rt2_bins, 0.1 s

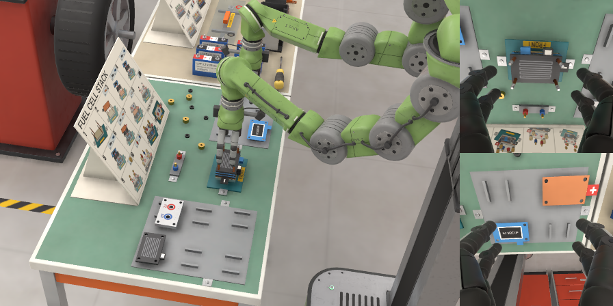R 523 -290 120, 0 0 -100, -2 -100 0, 108, tips 18 -62 147, 18 62 147, -18 62 147, -18 -61 147. L 542 -19 107, 0 0 -100, -1 100 0, 108, tips 18 62 147, 18 -62 147, -18 -61 147, -18 62 147. Base. Camera 400 1306 1296, 8 -73 -67, -99 -15 5

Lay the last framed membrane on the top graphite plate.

0 127 128 129 128 128 128 36 128 128 128 128 128 128 128 128 128 128 128 128 127 128 128 128 128 128 37 128 128 128 128 128 128 128 128 128 128 128 128 135 127 128
